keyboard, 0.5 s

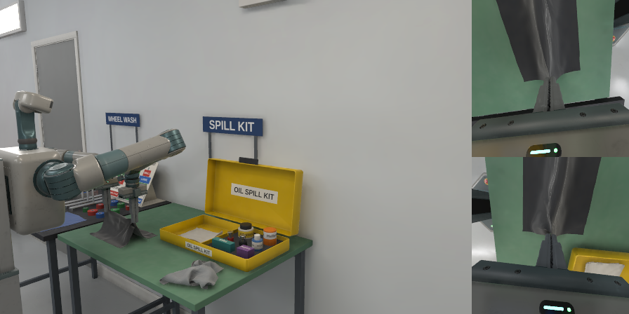R -490 587 1788, 1 100 0, 69 0 72, 2. L -678 587 1967, 1 100 0, -69 1 -73, 2. Base. Camera 697, 0 16 99, 100 1 0

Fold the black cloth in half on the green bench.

R> a17 r49 w3 e6 j1 x1 L> d7 r51 w15 e6 j1 x2
